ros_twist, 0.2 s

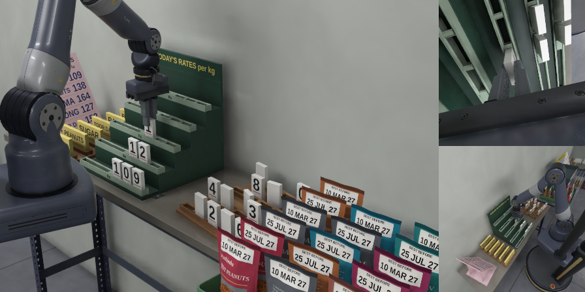R 397 192 159, 0 1 -100, -96 -29 0, 11. Base. Camera -165 -1448 762, 40 84 -37, 90 -43 -2

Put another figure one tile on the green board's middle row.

twist: {linear: {x: 0.000, y: -0.001, z: -0.007}, angular: {x: 0.00, y: 0.00, z: 0.00}}
gripper: {position: 0.000}
cmd_vel: {linear: {x: 0.000, y: 0.000}, angular: {z: 0.00}}
